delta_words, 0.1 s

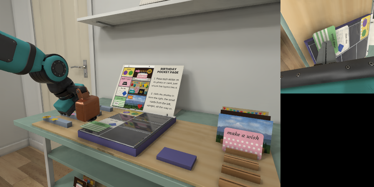R -205 206 608, 29 82 49, 42 -57 71, 0. Camera 288, 0 19 98, 100 0 0

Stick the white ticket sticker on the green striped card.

R right 3 down 8 near 8 tipnear 1 close 1
